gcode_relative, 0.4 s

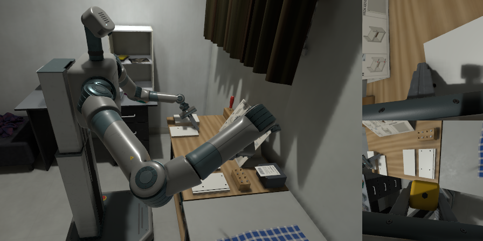R 572 -407 393, 0 54 -84, -14 -83 -54, 42. L 638 339 28, 46 -54 -71, -84 0 -55, 0. Base. Camera 263 -1051 909, 15 86 -50, 99 -15 4

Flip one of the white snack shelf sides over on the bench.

T1 G91 G1 X0.0 Y0.0 Z0.0 A0.0 B0.0 C0.0 S31.8
T2 G91 G1 X-43.7 Y0.3 Z0.0
